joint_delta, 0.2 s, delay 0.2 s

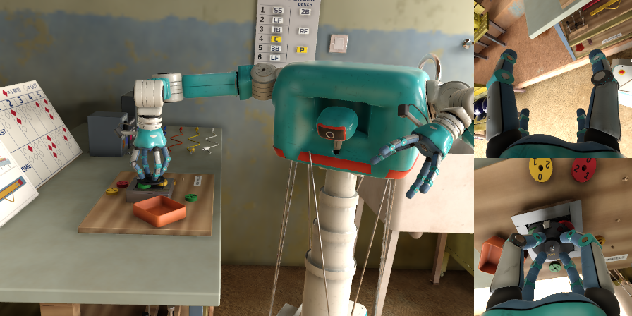R joints 56 70 -47 97 85 -94 -118, 475 -389 80, -1 0 -100, -90 43 1, 35, tips 0 -24 124, 24 0 123, 0 24 123, -24 0 123. L joints 27 47 0 144 -112 92 -65, 391 213 184, 53 -50 -68, -62 -78 9, 126, tips 0 73 123, 73 0 123, 0 -73 123, -73 0 123. Torso joints 382. Base. Camera 1251 310 431, -84 -47 -28, -50 86 5

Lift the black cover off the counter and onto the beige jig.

R498498499498497503499489t500506500i495500500m500495500r505500500 B500500500
